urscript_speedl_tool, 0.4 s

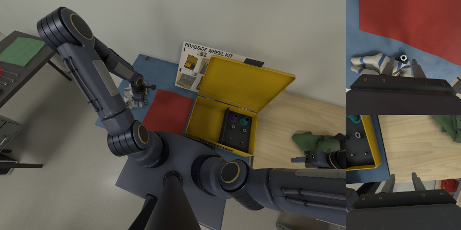R 559 574 17, 0 100 0, 94 0 -34, 46. L -196 724 419, 0 100 0, -9 0 -100, 46. Base. Head 21 67. Camera 786, 0 92 39, 100 0 0

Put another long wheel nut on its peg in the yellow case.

speedl(in_tool([-0.001, 0.000, 0.000, 0.00, 0.00, 0.00]), a=5) # right
rq_move(148) # right
speedl(in_tool([0.001, 0.005, 0.094, 0.00, 0.00, 0.00]), a=5) # left
rq_move(148) # left
set_base([0.000, 0.000, 0.000])
set_head([0.00, 0.00])
